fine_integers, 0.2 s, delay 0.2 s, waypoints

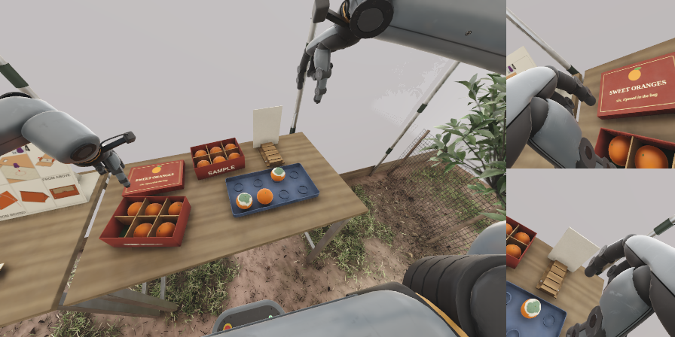R 524 -243 469, 0 0 -100, 100 -1 0, 43, tips 17 6 124, 27 86 125, 6 44 75, -13 40 67. L 539 307 257, -1 -1 -100, -85 -53 1, 50, tips 17 -1 124, 28 -91 125, 6 -43 74, -13 -40 67. Base. Head -12 47. Camera 128 -16 639, 67 -14 -73, -20 -98 0
52407,-24299,46850,-22280,-22144,58,4286,1657,584,12383,2717,8650,12512,560,4391,7471,-1311,4032,6661,53851,30725,25664,27372,-15260,-44,5030,1659,-59,12384,2762,-9138,12526,560,-4342,7434,-1309,-4007,6670,0,0,0,-2016,8160

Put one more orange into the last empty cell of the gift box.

52433,-24289,46858,-22275,-22144,55,4377,1648,596,12384,2681,8672,12511,560,4393,7482,-1315,4032,6672,53135,21423,22702,25346,-18321,-46,5020,1670,-28,12380,2737,-9163,12523,560,-4342,7396,-1329,-3995,6593,17,0,-4,-2016,8160
